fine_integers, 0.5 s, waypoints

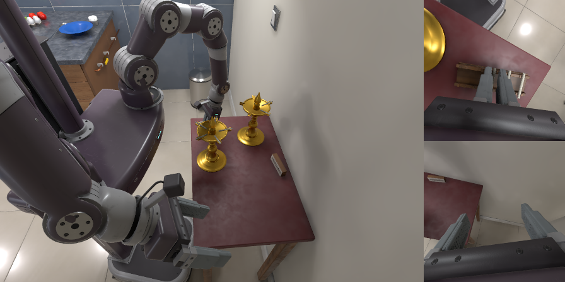R 366 -215 380, 74 24 -63, 51 -81 28, 94. L 222 398 46, -26 -17 -95, -55 83 0, 13. Base. Camera 394 -364 795, -12 66 -74, 98 19 1
36564,-21531,38033,26523,9494,13391,9400,22211,39761,4577,8154,-27189,1338,1296,0,0,0

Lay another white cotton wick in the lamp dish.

36575,-21534,38036,26530,9487,13396,9400,22160,39801,3152,8137,-27233,1291,1296,-11,9,0
